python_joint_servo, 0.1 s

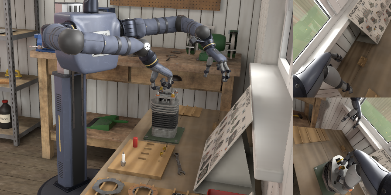R joints 96 29 -99 111 76 -48 28, 467 33 176, -2 1 -100, 49 87 0, 7, tips 18 31 106, 18 63 108, 6 44 71, -10 41 61, -21 39 56. L joints 105 70 -105 109 70 -59 44, 555 331 208, -1 0 -100, -100 4 1, 94, tips 15 8 124, 24 -101 125, 6 -101 125, -10 -41 66, -21 -39 60. Torso joints 641. Base. Camera 1395 -1182 608, -61 74 -29, 76 65 4
right.servo_j([1.667, 0.508, -1.734, 1.942, 1.333, -0.832, 0.494])
right.gripper.move(0.007)
right.move_thumb(0.018, 0.031, 0.106)
right.move_index(0.018, 0.063, 0.108)
right.move_middle(0.006, 0.044, 0.071)
right.move_ring(-0.010, 0.041, 0.061)
right.move_little(-0.021, 0.039, 0.056)
left.servo_j([1.830, 1.222, -1.831, 1.908, 1.226, -1.027, 0.763])
left.gripper.move(0.094)
left.move_thumb(0.015, 0.008, 0.124)
left.move_index(0.024, -0.101, 0.125)
left.move_middle(0.006, -0.101, 0.125)
left.move_ring(-0.010, -0.041, 0.066)
left.move_little(-0.021, -0.039, 0.060)
torso.move(0.641)
base.move(0.000, 0.000, 0.000)

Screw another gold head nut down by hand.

right.servo_j([1.668, 0.505, -1.735, 1.957, 1.308, -0.836, 0.520])
right.move_thumb(0.018, 0.032, 0.106)
right.move_middle(0.006, 0.044, 0.073)
right.move_ring(-0.010, 0.040, 0.064)
right.move_little(-0.021, 0.038, 0.058)
left.move_thumb(0.015, 0.007, 0.124)
left.move_little(-0.021, -0.039, 0.059)
